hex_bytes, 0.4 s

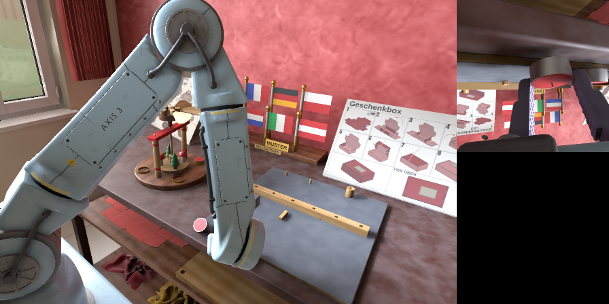R 59 463 501, 18 71 68, -98 14 12, 37. Base. Camera 500, 1 41 91, 100 -3 0

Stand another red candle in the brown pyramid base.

5168E97C174584479D864800800800
